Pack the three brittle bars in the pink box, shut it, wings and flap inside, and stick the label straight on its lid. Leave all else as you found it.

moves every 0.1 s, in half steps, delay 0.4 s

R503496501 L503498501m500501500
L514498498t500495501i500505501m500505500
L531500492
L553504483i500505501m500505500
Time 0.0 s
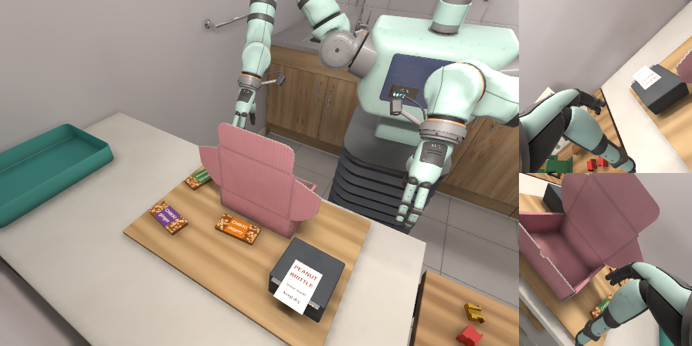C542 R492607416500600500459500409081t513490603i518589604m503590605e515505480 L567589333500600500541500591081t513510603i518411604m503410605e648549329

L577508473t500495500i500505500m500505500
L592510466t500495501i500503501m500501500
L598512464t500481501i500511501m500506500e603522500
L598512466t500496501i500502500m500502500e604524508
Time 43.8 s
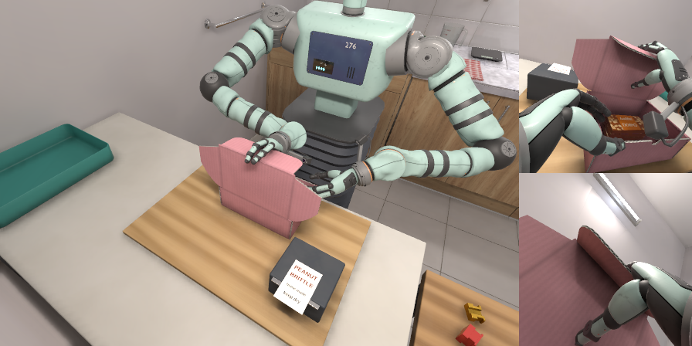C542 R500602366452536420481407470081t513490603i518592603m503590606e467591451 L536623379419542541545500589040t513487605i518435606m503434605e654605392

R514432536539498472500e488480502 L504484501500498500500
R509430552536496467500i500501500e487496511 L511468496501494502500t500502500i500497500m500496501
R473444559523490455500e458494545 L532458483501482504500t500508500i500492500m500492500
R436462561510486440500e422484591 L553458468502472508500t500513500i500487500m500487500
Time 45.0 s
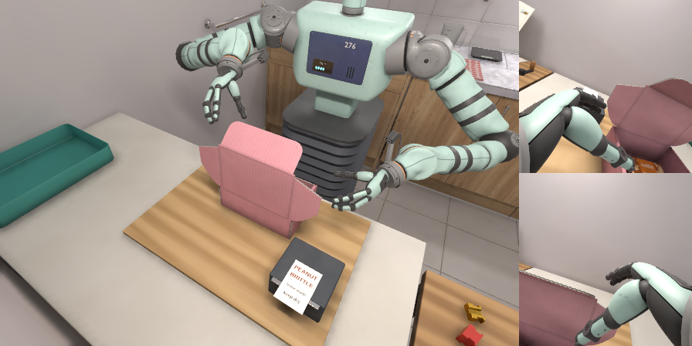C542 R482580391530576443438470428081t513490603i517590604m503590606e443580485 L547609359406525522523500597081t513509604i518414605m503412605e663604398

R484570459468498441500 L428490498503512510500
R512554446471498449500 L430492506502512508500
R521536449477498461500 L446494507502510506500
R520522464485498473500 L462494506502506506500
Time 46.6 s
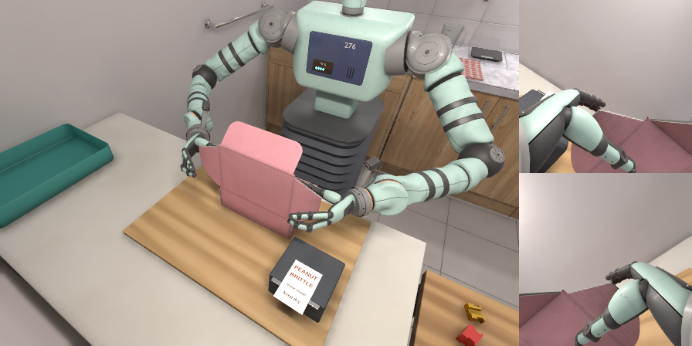C542 R471604377573500431431500427081t513490603i517590604m503590606e451602497 L523604345406500533533500594081t513510603i518411604m503411605e639603382

hold
hold
hold
hold
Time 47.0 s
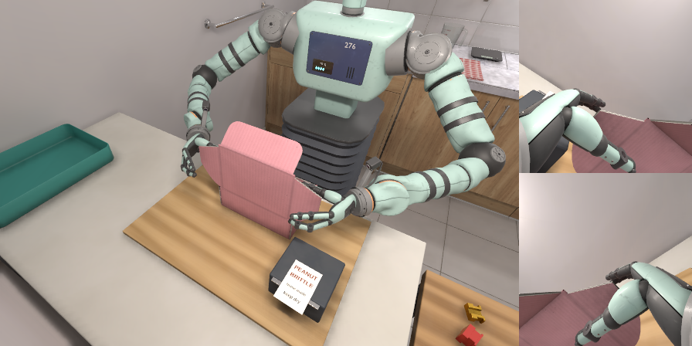C542 R472604377573500431431500427081t513490603i517590604m503590606e451603497 L523604345406500533533500594081t513510603i518411604m503411605e639603381

L501496502
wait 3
R511496494e502506487 L492496507
R521496487e506510481 L480496511
R525496488501502502500e509510482 L478496516498498501500
R527496491501504502500e511514488 L480498521
R528496501498508501500e520526498 L485498526500494500500
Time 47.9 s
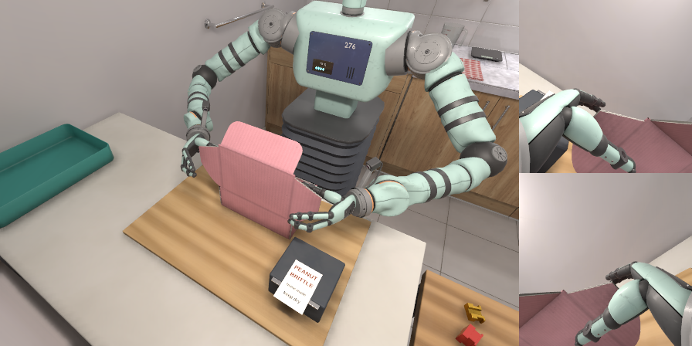C542 R472604377573500431431500427081t513490603i517590604m503590606e451603497 L523604345406500534534500594081t513510603i518411604m503411605e639602381

R527498510500512500500e529538505 L495496529500488500500
R526496515500518500500e541550510 L501496529500482500500
R530496513500522500500 L499496530500476500500
R528498508498524501500 L496496527500474500500e450574586
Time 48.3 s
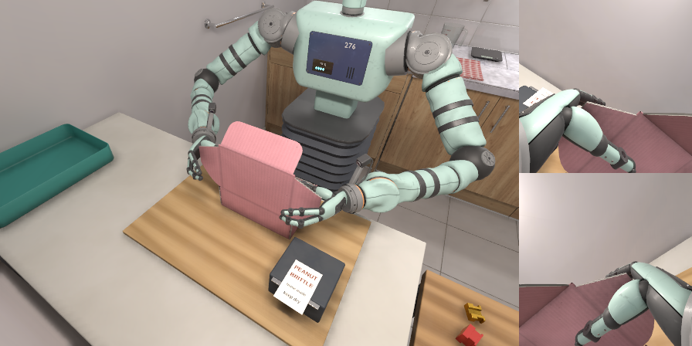C542 R476604374572501431431500428081t513490603i517590604m503590606e453605494 L519604347406500533533500594081t513510603i518411604m503411605e635607383

R522498503498526501500 L494498521498474501500e445560583
R521498499500526500500 L491498518499474503500e439552585
R520500498499526498500 L490498516501474502500
R520500496499526498500 L489498516500474500500
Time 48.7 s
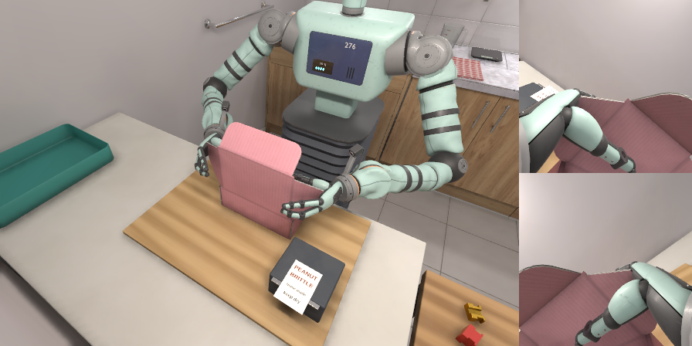C542 R481603376562501422422500438081t513490603i517590604m503590606e461615497 L519604353402500521521500598081t513510603i518411604m503411605e631622397

R522500495500526500500 L487498517500474500500e432522577
R521500493500526500500e580528476 L483498514500474500500e436512569
R522500491500524500500e570520475 L482500516500474500500e441506565
R529506499500518500500e565518487 L487506525501480502500e459504560
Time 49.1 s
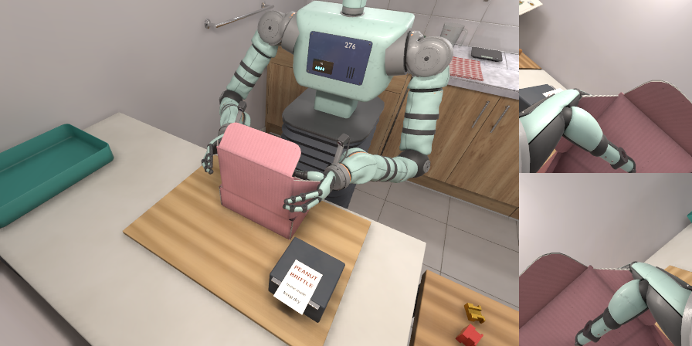C542 R484603376546500411411500454081t513490603i517590604m503590606e477627495 L517604356400500502502500600081t513510603i518411604m503411605e619633414

R533512512500514500500e562516503 L497510535499486503500e482504554
R535512522498508501500i500497501 L504510539e507504540
R532512527 L511512541499498503500i498505502e523504526
R528518529498498501500i498492503 L514516537i497508503e532506519
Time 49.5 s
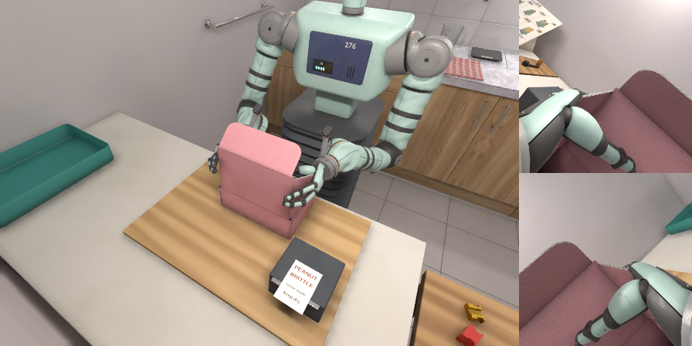C542 R487604375529500404404500471081t513490603i517590604m503590606e493633491 L514604358402501483483500598081t513510603i518411604m503411605e606636430

R526522527i497491504 L512520536498502501500i496509503e533506519
R525526525i497490504 L511526534i496510504e532504521
R525528524498498501500i496490504 L510528530501502502500i496510503e526502527
R523532518i496489504 L509530527501502502500i496510503e517500532
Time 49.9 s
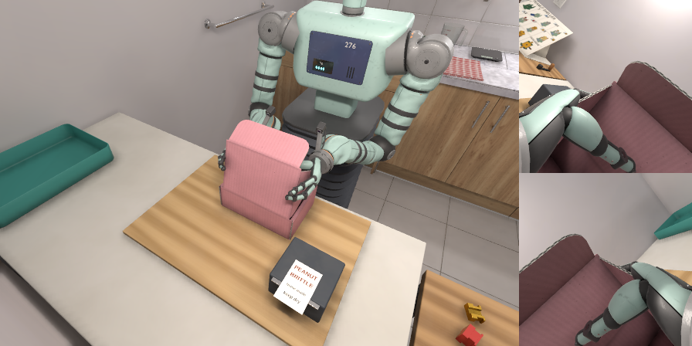C542 R493606380521500402402499479081t513490603i520595602m503590606e503636495 L516606365403499475475501597081t513510603i520405602m503411605e607637439

R520530510i496489504 L505528522499502503500i497510503
R516518503 L500518513m499500501
R509506495m499499500 L495504504
R502490487 L492488494i500505502m499501501
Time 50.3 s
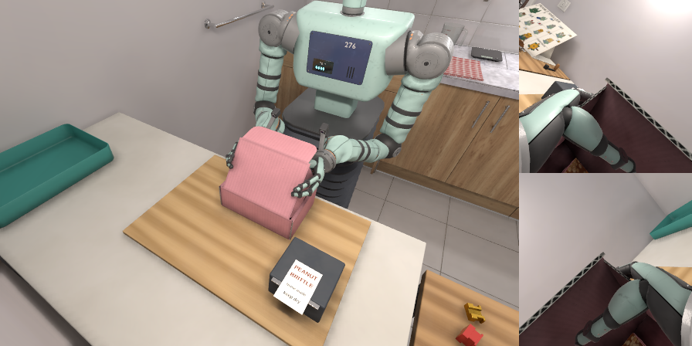C542 R496611387521498402402497479081t513490603i519592603m503590605e508638503 L520611372403499475475503597081t513511603i518408603m504410605e614638444

R498480482i500495502 L488478489502502499500
R496476480 L487474485502502499500i501503501
R495478485504496499500i501499500 L491476486502504499500i501501500
R486482502509490501500i501501500 L508482491502510493500i501499499
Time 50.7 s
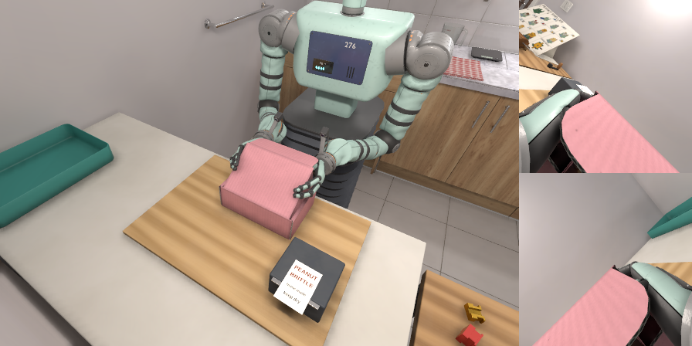C542 R498615389521498402402497479081t513490603i516587605m504591605e511638506 L522615374403498475475503597081t513511603i516413605m504409605e615638449

R478484522516480503500i501504499 L525486492504518486500i501494498
R469482535525468506500i501507498 L542484488505528477500i501492498
R462480544533460510500i501506498 L553482487505536471500i501492498
R458480545535456510500 L554480486507540468500
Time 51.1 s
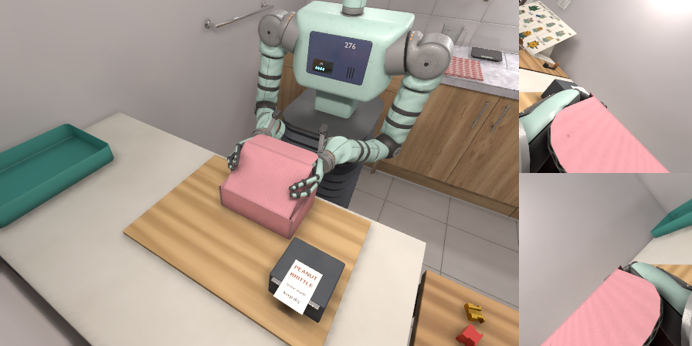C542 R497611385522498403403498478081t513490603i516582606m503590605e507637502 L519611371403498476476502597081t513511603i516418606m503410606e614638442

R461476542535454510500t500505501i500499500m500497500 L552480485507540468500
R475460531537454509500i500498500m500495500e343312509 L545484483504542467500
R490444516542454507500e372288476 L536492480500544468500
R504426494548454505500t500504501i500503499m501500500e412290443 L507506468494550470500
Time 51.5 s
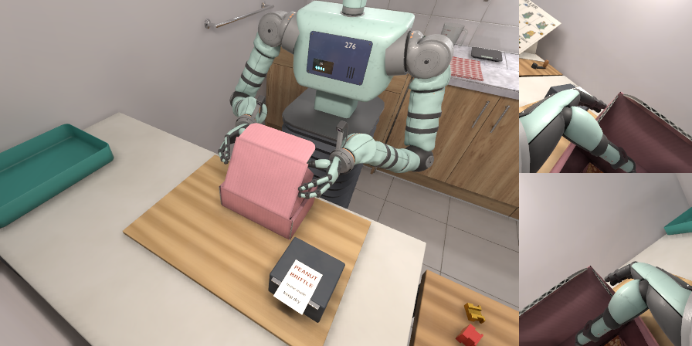C542 R491608392543517411410499456081t513490603i517586605m503589605e478628508 L527609369401515496496501600081t513511603i518414605m503410606e633632418

R518410479548454505500t500501500m500499500e452326417 L479518456491554471500e478336394
R538428469536464513500t500503501e484398406 L472522446487550473500e446358412
R558456464521476520500t500509501i500499500m500496500 L474518445484544476500e435420443
R572480462511484526500t500514501i500496501m500495500 L471520455482546478500e427498469
